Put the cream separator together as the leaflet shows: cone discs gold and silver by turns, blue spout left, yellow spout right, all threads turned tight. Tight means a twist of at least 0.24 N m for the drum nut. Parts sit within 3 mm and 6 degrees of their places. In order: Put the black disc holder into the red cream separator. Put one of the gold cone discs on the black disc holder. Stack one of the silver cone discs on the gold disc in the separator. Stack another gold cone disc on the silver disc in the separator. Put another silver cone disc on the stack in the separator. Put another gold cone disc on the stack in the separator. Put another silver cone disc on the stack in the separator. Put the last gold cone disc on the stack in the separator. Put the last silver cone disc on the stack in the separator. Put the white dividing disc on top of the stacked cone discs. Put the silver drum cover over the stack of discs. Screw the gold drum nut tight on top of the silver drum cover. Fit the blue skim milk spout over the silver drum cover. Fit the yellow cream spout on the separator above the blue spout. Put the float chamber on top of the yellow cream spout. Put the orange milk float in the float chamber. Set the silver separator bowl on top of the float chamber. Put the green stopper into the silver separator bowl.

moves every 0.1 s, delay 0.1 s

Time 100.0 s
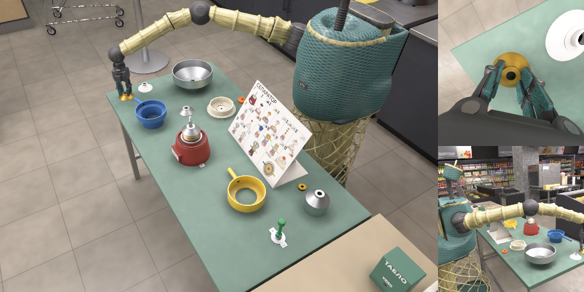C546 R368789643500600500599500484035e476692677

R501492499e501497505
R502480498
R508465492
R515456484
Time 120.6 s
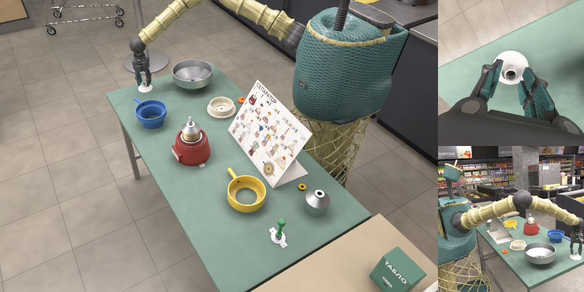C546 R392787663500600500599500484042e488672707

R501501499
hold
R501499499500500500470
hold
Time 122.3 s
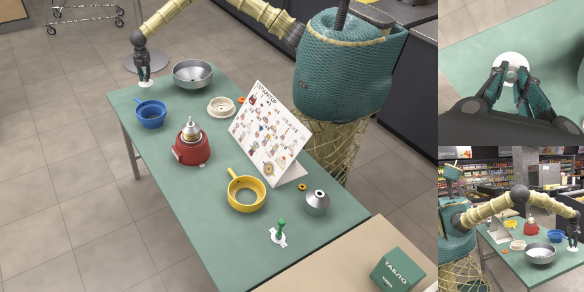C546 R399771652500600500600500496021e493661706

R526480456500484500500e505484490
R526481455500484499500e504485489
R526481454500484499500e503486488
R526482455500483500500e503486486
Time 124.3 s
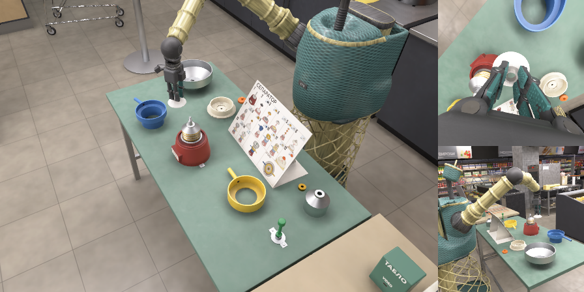C546 R456732557500600500537500593021e499638663

R527482456500484500500
R526484456499487500500
R525490457499490500500
R519500466500494500500e501504474
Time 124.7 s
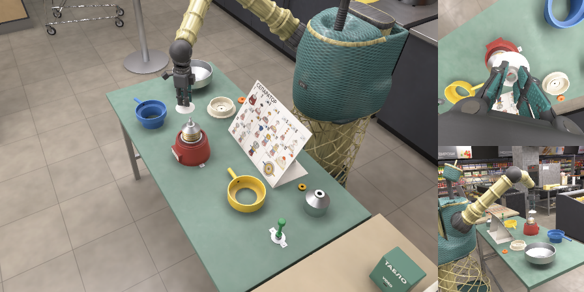C546 R467725538499600500518500598021e502636649

R510510482e497507485
R504513494e497505495
R501508500499500499500e498503499
R501503500
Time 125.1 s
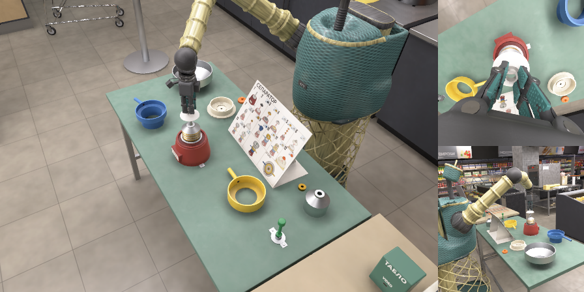C546 R470730533500600500516500599021e501639644

hold
hold
R500500500
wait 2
R500500500
R500501501
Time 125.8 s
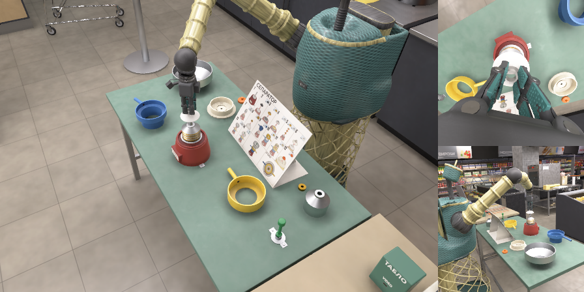C546 R470730533500600500516500599021e501639644

hold
hold
hold
R500508500
R500518500
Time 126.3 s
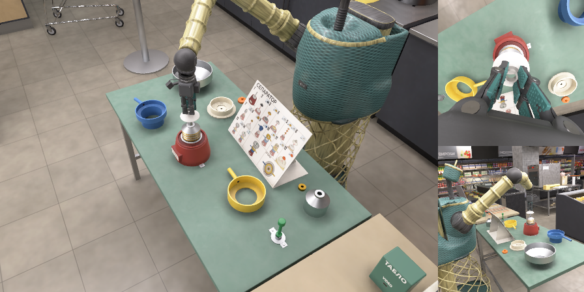C546 R470730533500600500516500599021e500639644

R500526499
R500527499
R500524500
R501519501
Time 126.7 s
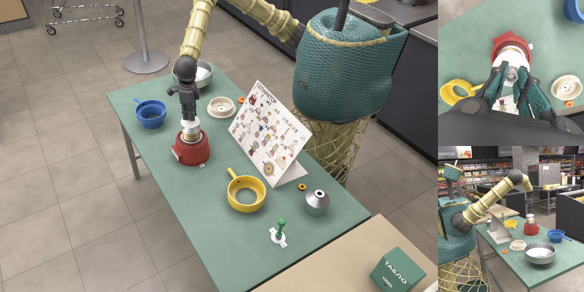C546 R470741533500600500516500599021e498643642

R501512500
R500506500
Re498503501
hold
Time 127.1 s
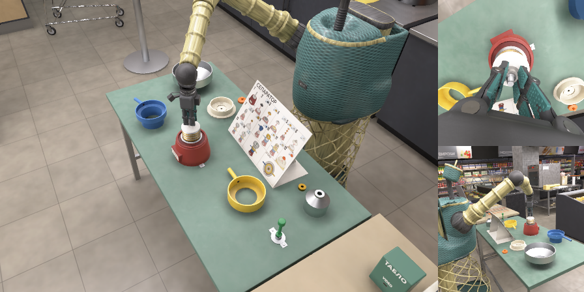C546 R470746533500600500516500599021e497644642

hold
hold
R501500500500500500521
hold
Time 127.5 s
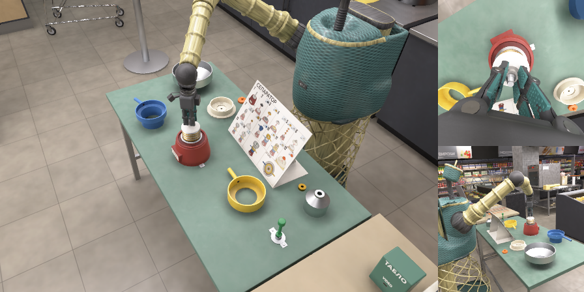C546 R470746533500600500516500599021e497644642

hold
hold
R500495500
R500486500
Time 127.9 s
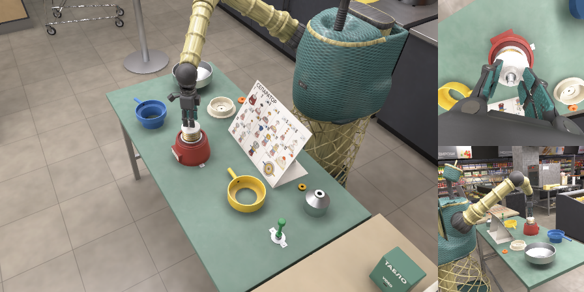C546 R470746533500600500516500599042e497644642

R505476502
R513470507
R524472514
R533479521e512480526
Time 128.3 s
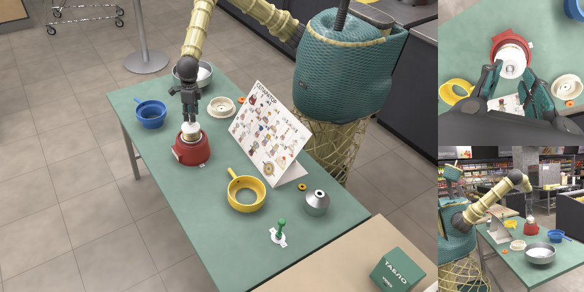C546 R474736535500600500516500599042e502637647

R539485524e512481528
R541486525e513481527
R542486525e515481526
R543486525e515482526
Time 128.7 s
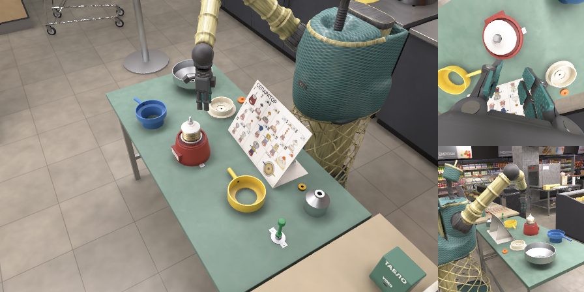C546 R490729546500600499516501599042e507629659

R542487525e516484526
R542487525e516485525
R542487525e516486525
R542486524e517486525
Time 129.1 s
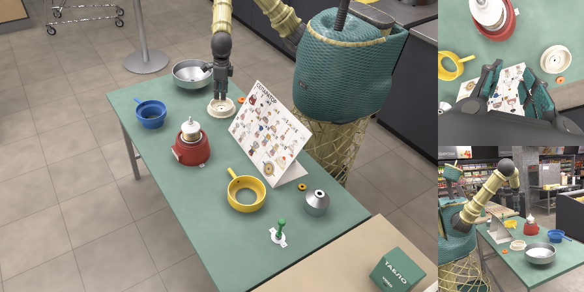C546 R508723557500600499516501599042e515622671

R540487524e517488524
R539488523e516489523
R532493519e512492517
R522501513e506496509
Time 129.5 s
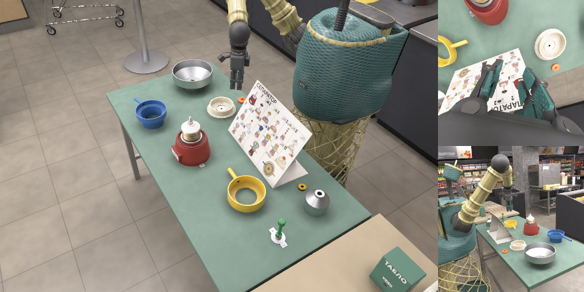C546 R525718568500600499516501599042e521617681

R512506507e502499503
Re500501500
R501501500
hold
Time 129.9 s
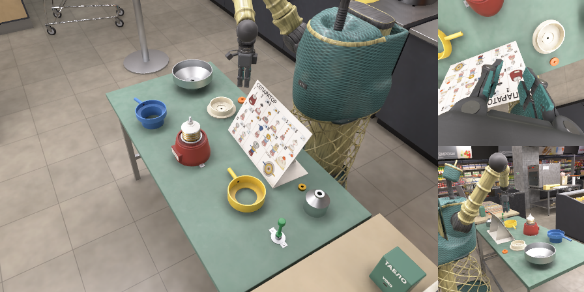C546 R529719570500600500516500599042e522616682

hold
B500500501
B500500506
B500500513
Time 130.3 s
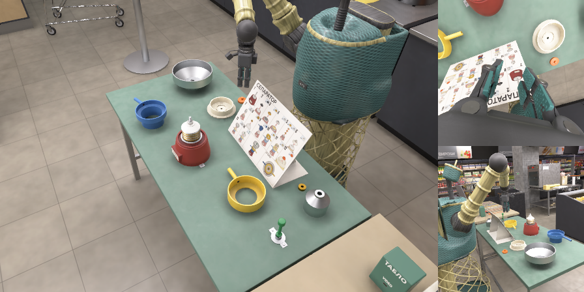C546 R529719570500600500515500599042e522616681

B500500520
R501500499 B500500526
R501500499 B500500533
B500500539
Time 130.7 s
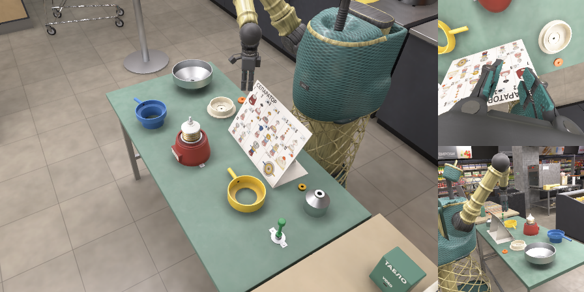C546 R534719561500600500508500600042e518616671

B500500546
B500500551
R501500499500499501500 B500500556
B500500561
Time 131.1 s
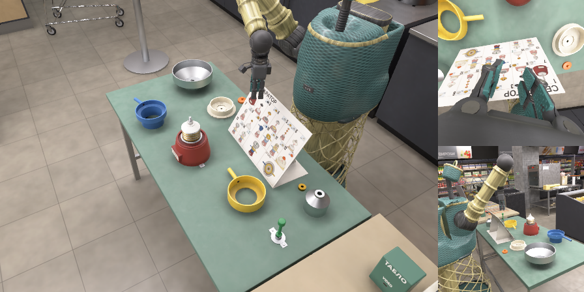C546 R545719545500600500492500600042e513616651

R501500499500500500500 B500500566
B500500571
B500500574
B500500577
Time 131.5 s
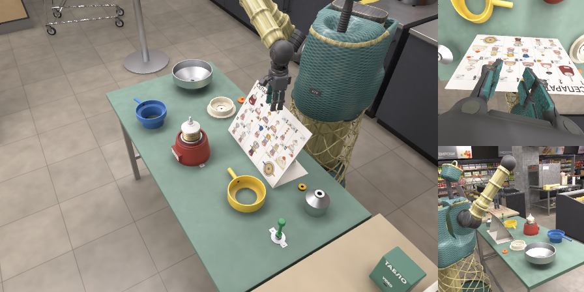C546 R564719525500600500472500596042e510616623

R501499500 B500500580
B500500583
B500500584
R501500500 B500500584
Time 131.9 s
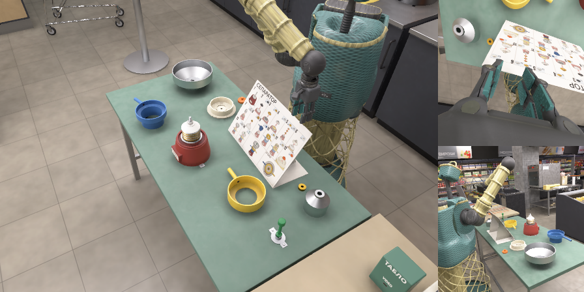C546 R591719508500600500449500586042e515616589

B500500585
B500500585
B500500585
B500500584
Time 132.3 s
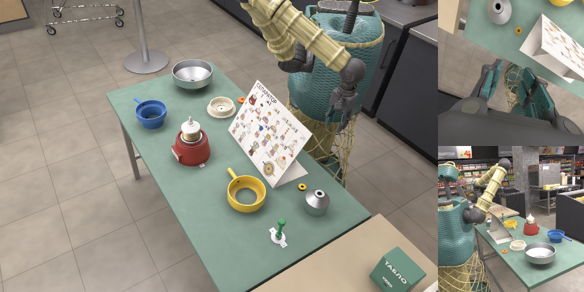C546 R623719498500600500429500570042e529616557

B500500583
B500500580
B500500577
B500500574
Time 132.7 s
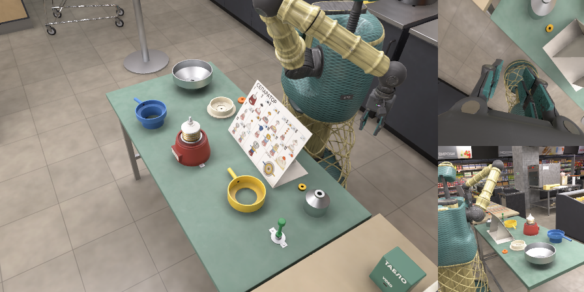C546 R654719496500600500414500551042e549616531

B500500570
R500500500 B500500566
B500500562
B500500557
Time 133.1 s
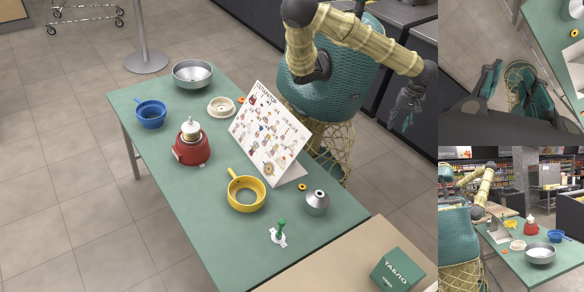C546 R680719500500600500406500533042e570616513

B500500551
B500500545
B500500539
R499500500 B500500533
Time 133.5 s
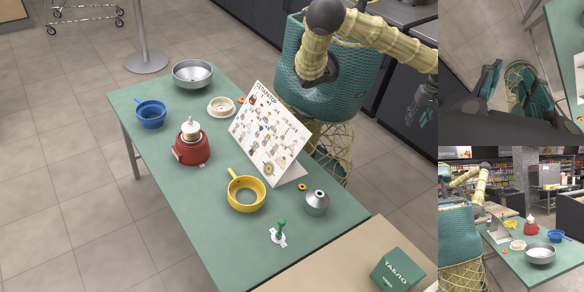C546 R697719506500600500402500520042e586616504

B500500527
B500500520
B500500513
R499499500 B500500507
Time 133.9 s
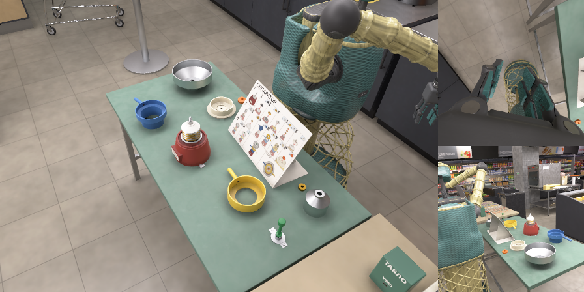C546 R705719509500600500401500513042e594616500

B504500502
B514500500
B526500499
B538500500
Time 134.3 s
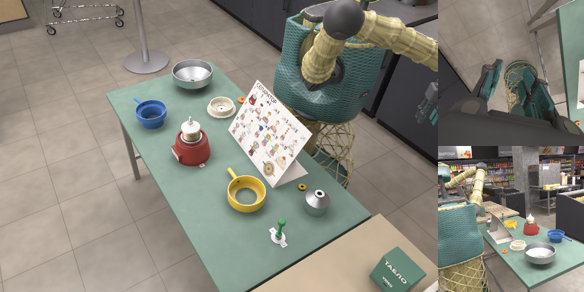C546 R708719505500600500401500513042e597616495

B548500500
B555500500
B561500501
B565500501
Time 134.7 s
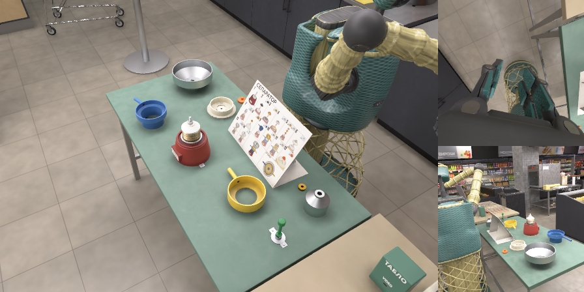C546 R720719485500600500401500513042e610616475

B565500501
B562500501
B557500501
B549500501
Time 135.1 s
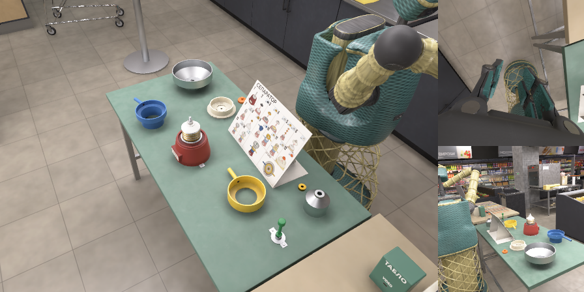C546 R735719463500600500401500513042e624616453

B539500500
B527500500
B514500500
B504500498
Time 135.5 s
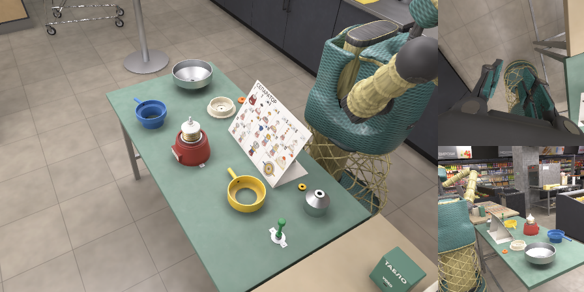C546 R742720452500600500401500512042e631616443

B500500492
B500500484
B499500476
B499500467
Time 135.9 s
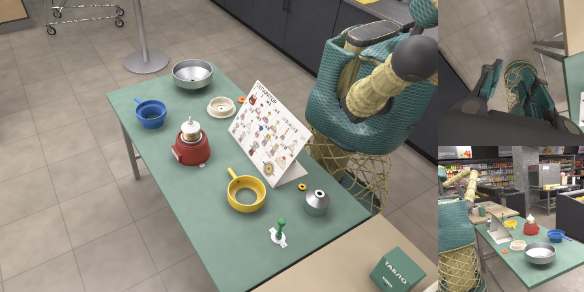C546 R737719450500600500401500517042e625616445

R499499501 B499500459
B500500453
R499500500 B500500446
B500500440
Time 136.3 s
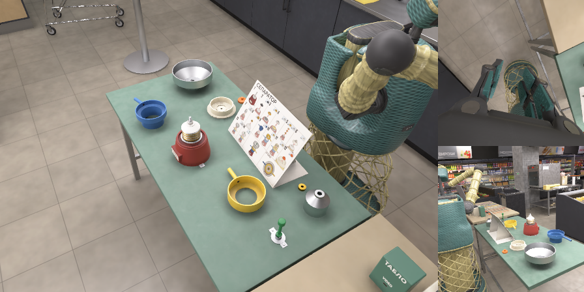C546 R720719444500600500405500530042e609616454

R499500501 B500500434
B500500429
R500500500500501500500 B500500425
B500500422
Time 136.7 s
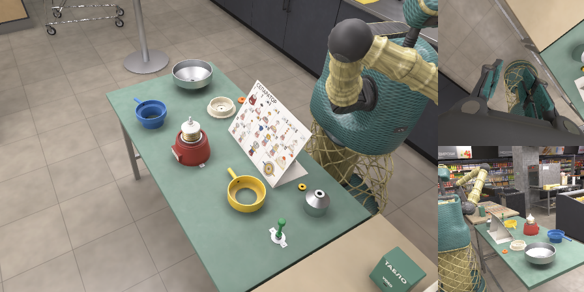C546 R693720439500600500413500550042e586616472

B500500419
B500500417
B500500416
B500500416
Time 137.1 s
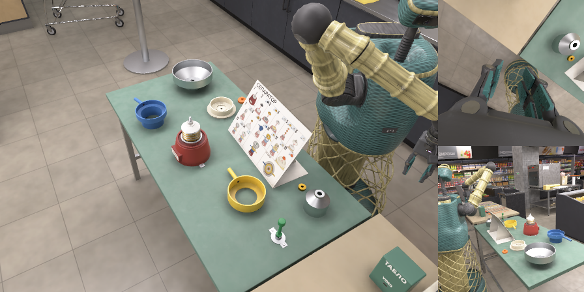C546 R660719441500600500428500570042e565616499

B500500417
B500500418
B500500421
B500500424
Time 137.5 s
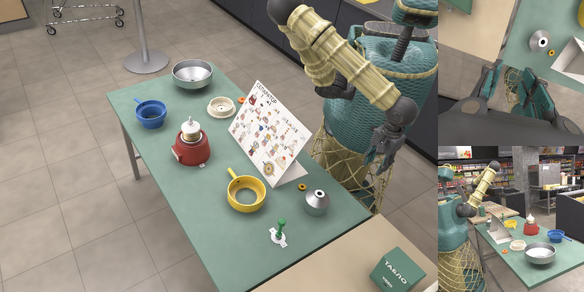C546 R630719450500600500448500585042e552616530

B500500428
B500500433
B500500438
B500500444
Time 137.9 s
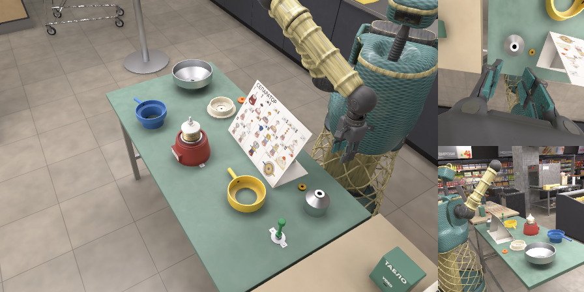C546 R607719463500600500466500594042e547616557

B500500450
R501500499 B500500457
B500500465
B500500473
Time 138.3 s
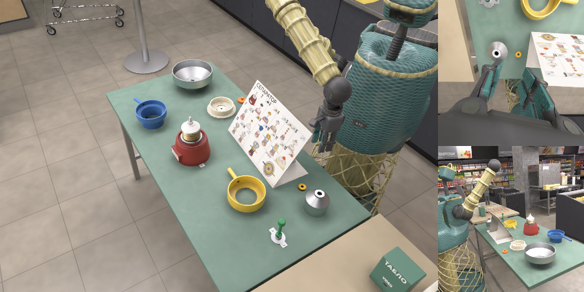C546 R594719474500600500479500598042e547616575

B500500481
R501500499 B500500489
R501500499500499500500
hold
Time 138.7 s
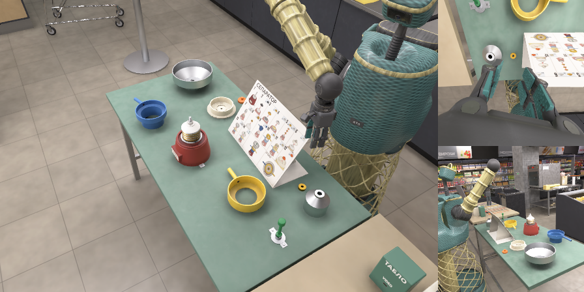C546 R590719477500600500482500598042e547616580

hold
hold
R502508496500500500540
R504517492500500500540
R507528487500500500540
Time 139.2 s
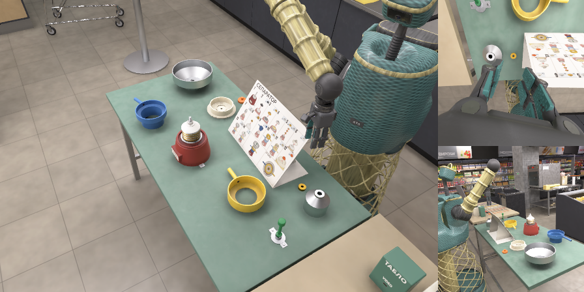C546 R591722476500600500482500598054e547617576

R508535484500500500540
R509540482500500500528
R510543480e503509457
R510544480e503511456
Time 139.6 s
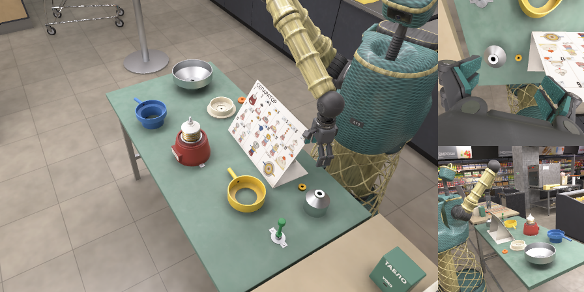C546 R594737469500600500482500598112e549619559

R509543481e504512456
R509543481e506513456
R510543481e508515456
R510541481e509516459
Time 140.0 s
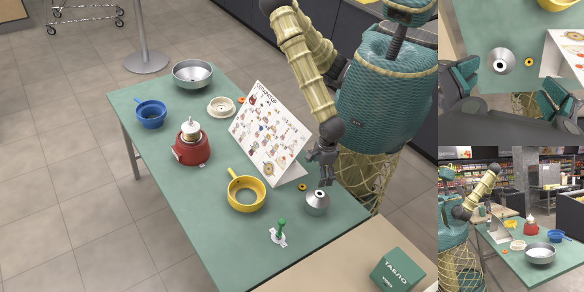C546 R598756461500600501482499598112e552625540

R509536483e509515463
R506527488e507511473
R504517492e504507483
R502509496
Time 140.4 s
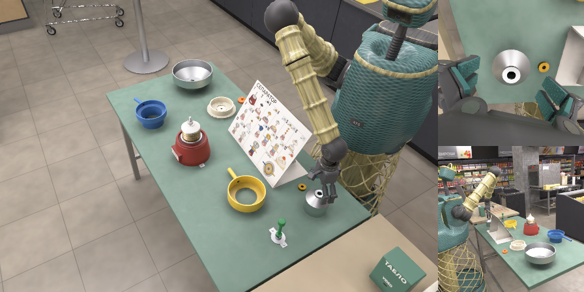C546 R601770455500600500482500598112e555630528

R502505498
hold
hold
hold
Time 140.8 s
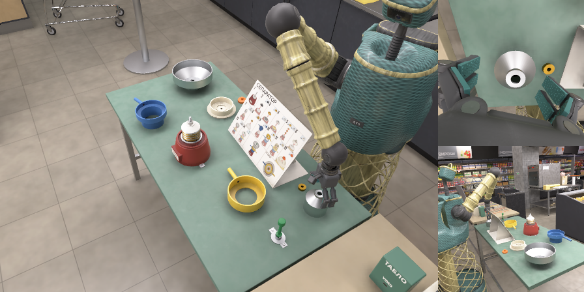C546 R602772454500600500482500598112e555631526

R499504501
R500509502
R500511503
R500511504
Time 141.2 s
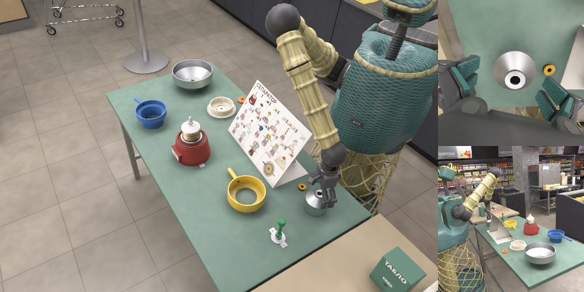C546 R602774454500600500482500598112e555632525

R500511504
R501511504
R501512502
R501514501
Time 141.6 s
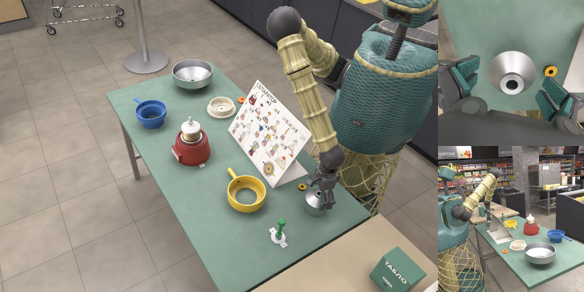C546 R602779456500600500482500598112e556633522

R500517501
R500518500
R500513500
R500507500e500504496
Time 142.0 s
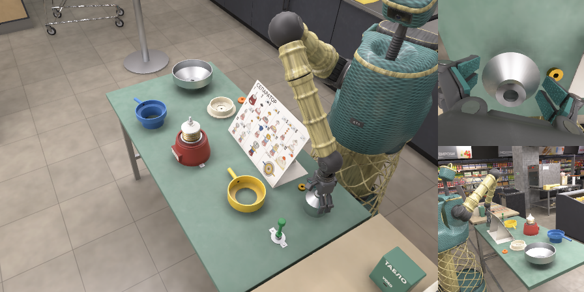C546 R602786456500600500482500598112e558636517

Re499503499
hold
hold
R501500500500500500472
